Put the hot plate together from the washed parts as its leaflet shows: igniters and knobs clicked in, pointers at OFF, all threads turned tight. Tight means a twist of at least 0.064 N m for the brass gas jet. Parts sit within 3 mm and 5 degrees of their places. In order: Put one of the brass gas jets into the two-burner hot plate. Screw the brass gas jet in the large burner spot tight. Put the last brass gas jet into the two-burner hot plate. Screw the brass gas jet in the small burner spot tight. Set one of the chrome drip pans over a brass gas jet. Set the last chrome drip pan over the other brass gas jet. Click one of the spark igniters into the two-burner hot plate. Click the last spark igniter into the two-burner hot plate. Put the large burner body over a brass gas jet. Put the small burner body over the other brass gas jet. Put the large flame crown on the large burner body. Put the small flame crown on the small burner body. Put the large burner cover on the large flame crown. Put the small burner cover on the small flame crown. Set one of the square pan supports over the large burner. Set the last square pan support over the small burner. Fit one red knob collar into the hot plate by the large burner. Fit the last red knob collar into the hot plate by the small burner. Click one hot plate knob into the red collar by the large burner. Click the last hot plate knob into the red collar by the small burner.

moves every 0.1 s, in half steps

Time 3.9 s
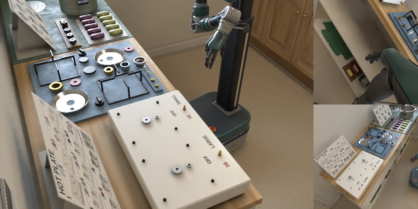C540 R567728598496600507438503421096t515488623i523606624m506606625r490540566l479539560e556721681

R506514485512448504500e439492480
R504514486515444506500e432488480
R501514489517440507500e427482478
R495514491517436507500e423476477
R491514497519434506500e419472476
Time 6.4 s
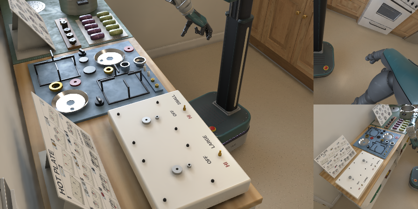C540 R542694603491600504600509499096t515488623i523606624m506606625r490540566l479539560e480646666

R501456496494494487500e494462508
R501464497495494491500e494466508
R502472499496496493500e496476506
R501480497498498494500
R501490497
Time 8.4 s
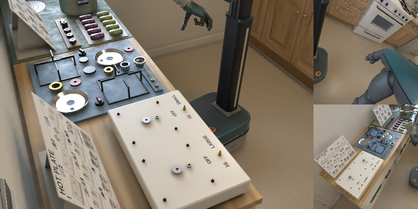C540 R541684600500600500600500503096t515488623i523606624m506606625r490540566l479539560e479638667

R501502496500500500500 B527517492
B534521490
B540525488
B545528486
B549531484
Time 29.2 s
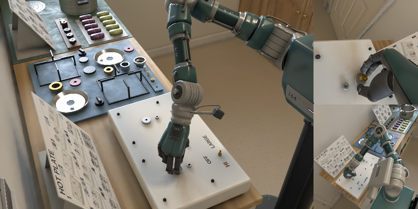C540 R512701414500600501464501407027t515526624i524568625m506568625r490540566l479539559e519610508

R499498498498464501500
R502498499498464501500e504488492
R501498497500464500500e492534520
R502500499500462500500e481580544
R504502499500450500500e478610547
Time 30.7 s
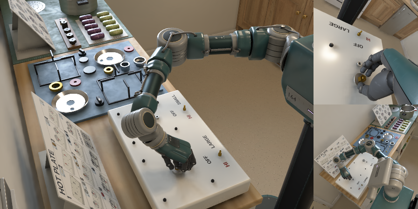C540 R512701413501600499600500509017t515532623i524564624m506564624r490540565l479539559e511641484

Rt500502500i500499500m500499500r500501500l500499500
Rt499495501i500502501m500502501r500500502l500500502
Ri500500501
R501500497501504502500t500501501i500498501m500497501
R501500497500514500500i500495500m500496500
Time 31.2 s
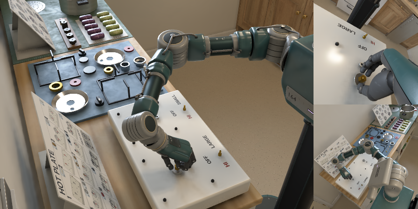C540 R512701414500600500599500516022t515529624i524565625m506565625r490540566l479539560e511641482

R500498500500520500500t500504500i500494500m500495500
R501498502500518500500t500505500i500494500m500495500
R503498501501512502500i500499500m500495500
R504500499501510502500t500504500m500500499
R501500497500510500500t500502499i499496499m500498499
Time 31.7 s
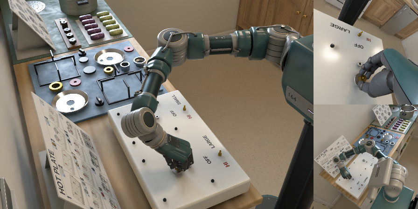C540 R512701414500600500600500501010t515534625i524560626m506559626r490540566l479539560e511641486

R502500499500512500500t501508497i499492498m500496498r500500498l500500498
R502500499500520500500t501513495i498490497m500493497r500500497l501500497
R502500499500536500500t501510497i499492498m500495498e500494532
R502500499500560500500r500500497l501501497
R503500501501590502500t501510497r500500497
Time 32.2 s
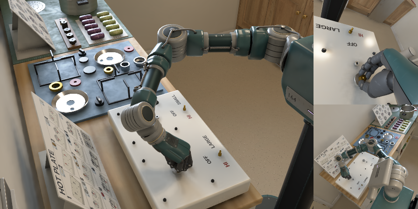C540 R512701414500600500596500473007t515536624i525558626m506557625r490540563l479540557e511641493

R503500501501610502500t502512496i498492497m500495498l500500498e513492599
R503500501501614502500t502514496i497491497r500500497l500500498
R504500499498606501500t503514495m499494497l500500498e521468577
R504500499498590501500r500501497l500501498
R504500499500578500500i498491496m499495498l500501498e514448531
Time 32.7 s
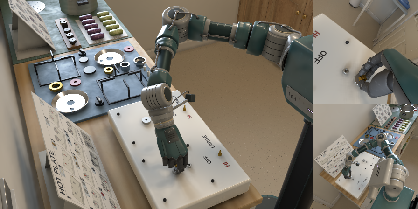C540 R512701414500600500535500406007t515536624i524558626m506557624r491540558l479540553e516635514

R502500499500572500500
R502500499500566500500r499501499l500501498
R504500499500562500500e506484511
R504500499503560501500e500520513
R504500499503564501500r500501499
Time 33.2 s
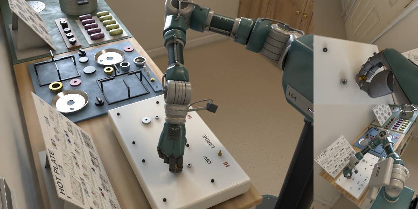C540 R512701414500600500477500403006t515536624i524558625m505557624r490541557l478542551e517628517

R504500499501572502500
R504500499501580502500
R504500499500588500500
R503500497502602499500
R501500497503614501500e476512401
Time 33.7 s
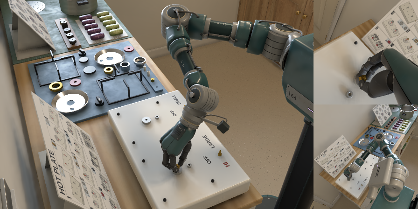C540 R512701414501600500416500445006t515536624i524558625m505557624r490542556l478542551e514633507

R501500497503620501500
R501500497503620501500e489516384
R501500497503620501500e498488385
R502500499504620501500e511442385
R502500499504620501500e524416387
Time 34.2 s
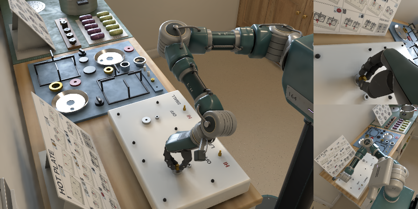C540 R512701414500600499412501547006t515536624i524558625m505556624r490542556l478542551e512630478

R502498499503606501500t501510497i499494498m500498499r500501500e525434416
R502498499500560500500t500502500i500499500m500499500r500501500
R500500500499514498500t500499500i500501500m500501500r500499500
R502500499499494498500t501498500i500502500m500501500r500499500
R502500499502490499500t501498500i500502500m500502500
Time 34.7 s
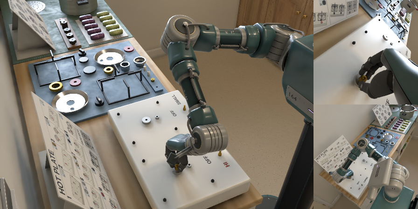C540 R512701414500600499442500581009t514534624i524559625m505557625r490542556l478542551e515622468

R502500499502490499500t501498500i500503500m500503500e502492499
R504500499500490500500t501494500i500507500m500508500r500499502l500499501
R504498499500488500500t501492500m500508500r500499506l501498505
R504498499500482500500t500495500i500505500m501506501l500499504
R502498499500466500500m501503501l501498504
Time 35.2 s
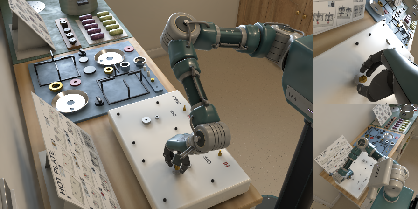C540 R512701414500600500432500574026t515526624i524567625m506566625r490541561l479540554e516620469

R503500501500444500500r500500502l500499504
R503500501500416500500r500500502l500499504e497478549
R504500501499398498500r500500502
R504498501497390499500r500500502e500476589
R503500501497388499500r500500502l501500501
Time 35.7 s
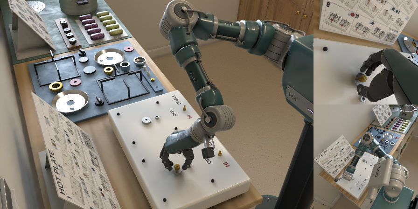C540 R512701414500600500400500507027t515526624i524567625m506567625r490541564l478539559e515615483

R502498499498388501500e506494608
R502498499498388501500
R504498499498392501500e517494589
R502500499497400499500
R501498497497426499500
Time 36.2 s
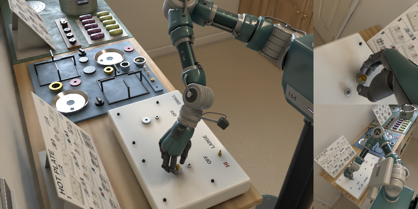C540 R512701414500600501439501421027t515526624i524567625m506567625r490541565l479539560e518613506

R499498498497454499500
R501498497499468498500
R502498499500470500500e511466488
R502498499498470501500e514452472
R502498499498470501500
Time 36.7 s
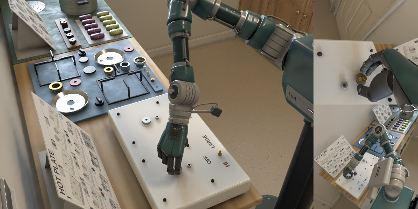C540 R512701414500600500468500405027t515526624i524567625m506567625r490541565l479539560e521605505

R500498500500472500500e509470476
R499500498500470500500
R501502497500464500500
R504500499500458500500e474604561
R504500501500458500500e480604553
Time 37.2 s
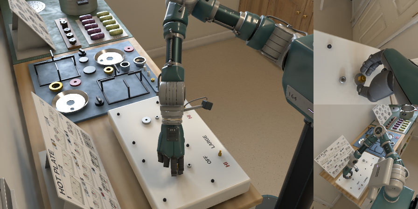C540 R512701414500600500501500400027t515526624i524568625m506567625r490541565l479539560e519613509

R504500501500460500500
R504500499500454500500e488580514
R503498497500432500500e484596497
R502500499500410500500
R501500497498396501500
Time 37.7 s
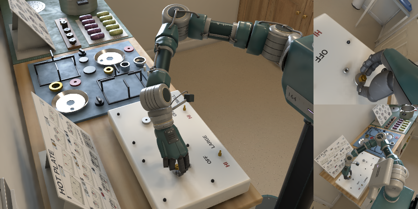C540 R512701414500600501553501415027t515526624i524568625m506567626r490541565l479539560e514635510

R503498497498388501500t500502500i499498500m500498500
R503498497500386500500t500503500e481520399
R503498497502386499500t501508498i499496499m500496498r500500499l500501498
R503500497500388500500t501500500i500499500m500499500r500500501l500501500e494500392
R504502499501392502500t500499500
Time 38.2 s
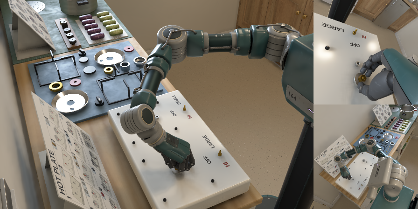C540 R512701414501600499600499500018t516531623i523564625m506564624r490541565l479540559e511640486

R501498497503428501500l500500501
R501498497503470503500
hold
hold
hold
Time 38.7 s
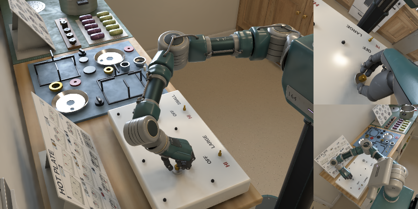C540 R512701414500600500595500531022t515528624i523565625m506565625r490541566l479540560e512640478

hold
R504500499500510500500t500504501i500495500m500495500
R504500501500518500500e498498513
R504500501500516500500t500504500i500495500m500494500
R504498499500512500500t500506500i500495500m500494500
